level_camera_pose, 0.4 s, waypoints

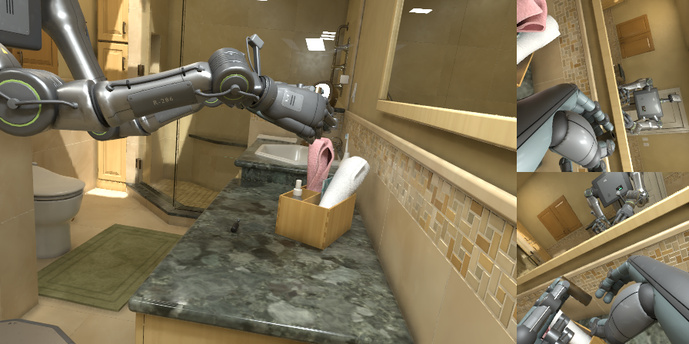R 121 69 805, 28 44 86, 95 1 -31, 33, tips 18 30 148, 28 81 149, 8 81 149, -12 48 79, -26 47 71. L 126 7 847, 68 -21 -71, -72 -37 -58, 12, tips 18 -40 148, 29 -69 150, 7 -70 149, -12 -52 67, -26 -49 61. Camera 453, 2 23 97, 99 -10 0
R530517451528544586595501469033t500500500i500500500m500500500r500500500l500500500 L532502462568479429428463442012t500500500i500500500m500500500r500500500l500500500

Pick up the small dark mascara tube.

R530518452i500499500 L530511458568479429428461443000t504478492i498512496m500510496l501501501
